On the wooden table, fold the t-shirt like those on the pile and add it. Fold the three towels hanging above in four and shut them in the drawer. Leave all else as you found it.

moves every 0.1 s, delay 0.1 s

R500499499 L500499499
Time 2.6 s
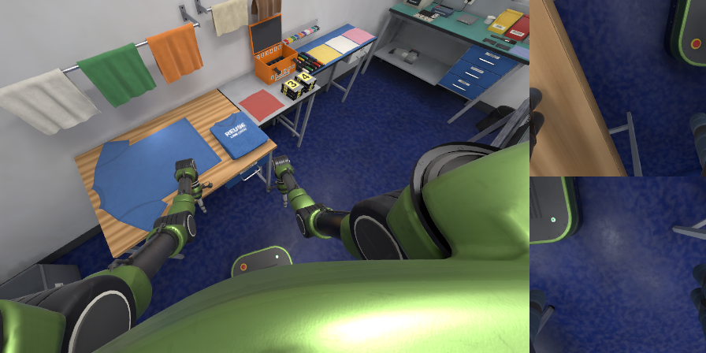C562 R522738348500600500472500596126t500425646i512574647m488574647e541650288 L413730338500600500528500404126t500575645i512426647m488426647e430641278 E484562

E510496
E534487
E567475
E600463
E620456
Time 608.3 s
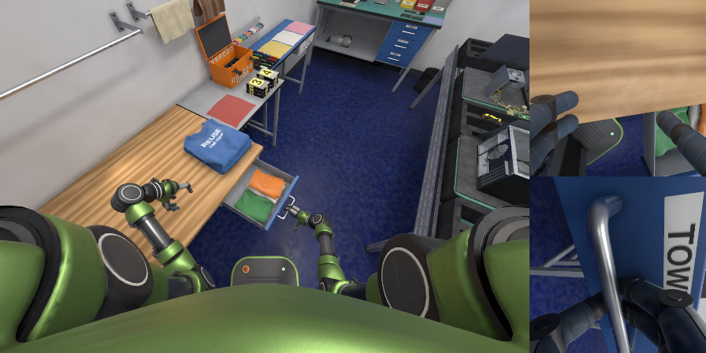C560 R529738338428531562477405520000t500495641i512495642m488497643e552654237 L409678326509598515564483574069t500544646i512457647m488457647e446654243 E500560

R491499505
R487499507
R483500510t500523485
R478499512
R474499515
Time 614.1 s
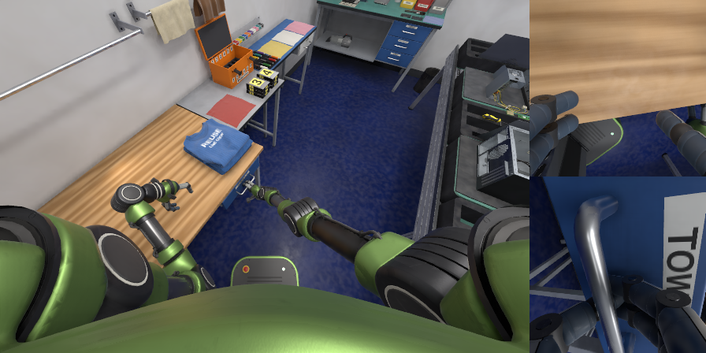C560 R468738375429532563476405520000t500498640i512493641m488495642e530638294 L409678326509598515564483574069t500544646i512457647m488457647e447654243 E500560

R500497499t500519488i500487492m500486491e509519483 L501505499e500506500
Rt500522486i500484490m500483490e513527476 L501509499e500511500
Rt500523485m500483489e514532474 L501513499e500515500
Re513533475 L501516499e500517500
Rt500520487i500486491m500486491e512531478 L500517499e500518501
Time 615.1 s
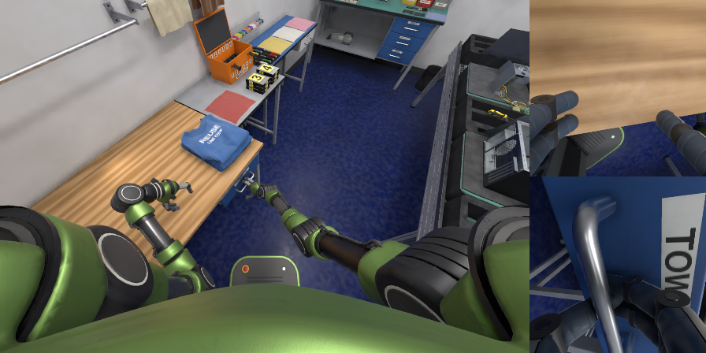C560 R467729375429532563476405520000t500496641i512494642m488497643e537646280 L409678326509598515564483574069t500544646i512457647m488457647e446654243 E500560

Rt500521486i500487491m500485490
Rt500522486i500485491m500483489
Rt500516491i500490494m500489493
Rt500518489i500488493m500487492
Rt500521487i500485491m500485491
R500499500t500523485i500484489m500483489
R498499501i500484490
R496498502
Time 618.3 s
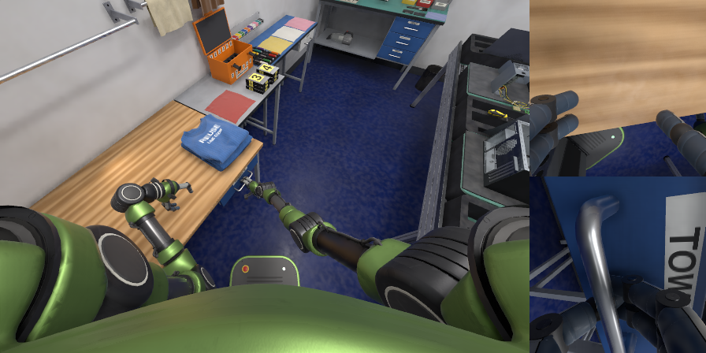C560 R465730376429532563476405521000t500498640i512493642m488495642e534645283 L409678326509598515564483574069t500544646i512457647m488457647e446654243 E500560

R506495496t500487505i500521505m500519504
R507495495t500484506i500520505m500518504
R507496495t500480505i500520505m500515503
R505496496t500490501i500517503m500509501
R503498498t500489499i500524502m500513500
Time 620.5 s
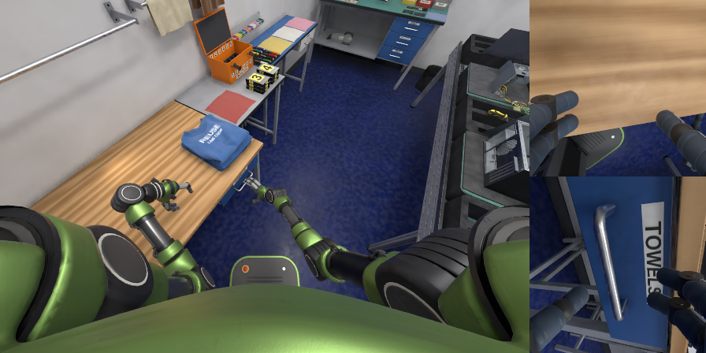C560 R478723365429532563476405521056t500465645i512541647m488534647e547653263 L409678326509598515564483574069t500544646i512457647m488457647e446654243 E500560

R528482473495504495500t500495500i500502500m500505500
R527481473495504495500t500497500i500502500
R527480473495503496500t500496500i500504500m500504500
R527480473496503496500m500503500
R526480474496503496500t500497500i500503500m500503500
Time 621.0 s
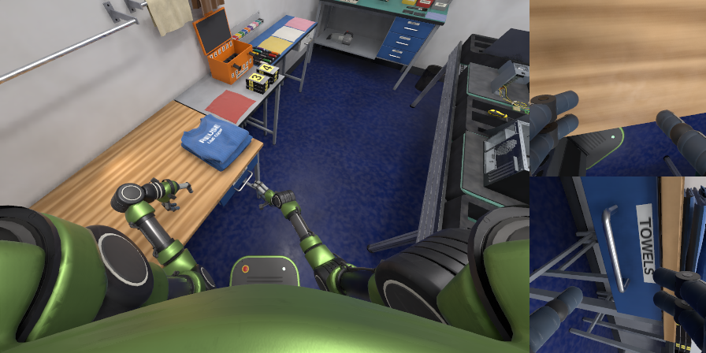C560 R489716355434540563471408528064t500459645i512540647m488540647e554655248 L409678326509598515564483574069t500544646i512457647m488457647e446654243 E500560

R523482477496503496500
R518485482
R511490488
hold
hold
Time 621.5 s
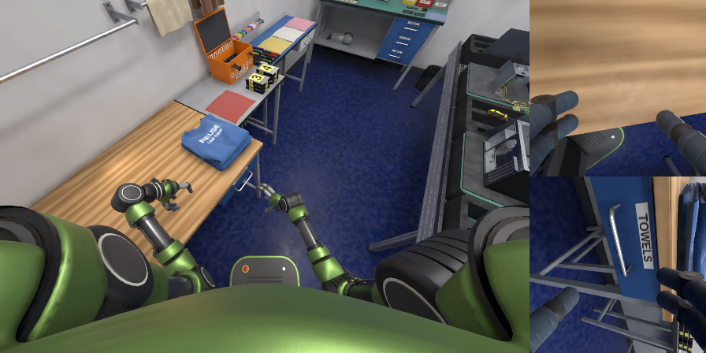C560 R497710348438546563468411533069t500456645i512542647m488542647e557654239 L409678326509598515564483574069t500544646i512457647m488457647e446655243 E500560

hold
hold
hold
hold
hold
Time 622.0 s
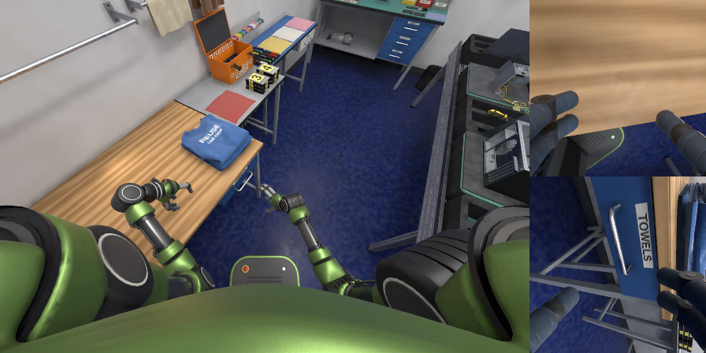C560 R498710347438546563468411533069t500456645i512542647m488542647e558654238 L409678326509598515564483574069t500544646i512457647m488457647e446654243 E500560

hold
hold
hold
hold
hold
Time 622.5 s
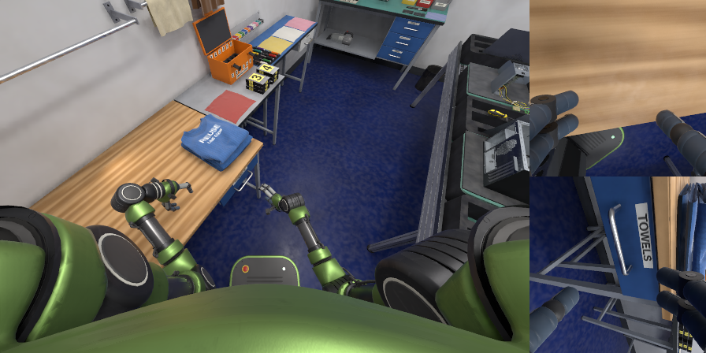C560 R498710347438546563468411533069t500456645i512542647m488542647e558654238 L409678326509598515564483574069t500544646i512457647m488457647e446654243 E500560

done
